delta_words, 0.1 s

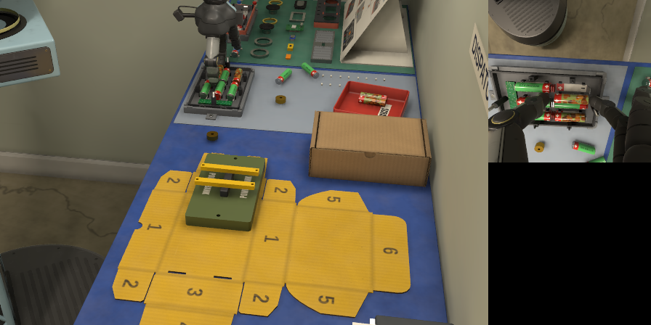R -68 744 1504, 0 100 0, 15 0 99, 73, tips 0 -49 176, 30 119 162, 0 47 178, -30 121 160. Base. Camera 1610, 0 57 82, 100 0 0

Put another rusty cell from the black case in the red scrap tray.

R right 2 down 1 tipaway 0 open 1t500500500i500506494m500500500r500504496 B500500500
